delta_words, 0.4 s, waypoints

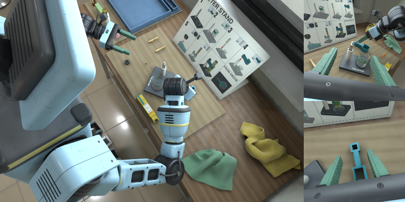R 185 885 412, 43 83 35, 63 0 -78, 52. L -83 760 560, 92 26 -28, -29 -1 -96, 70. Base. Camera 965, 1 93 37, 100 -1 0

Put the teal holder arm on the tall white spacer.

R right 5 down 11 away 4 tipaway 0 L right 0 B500500500
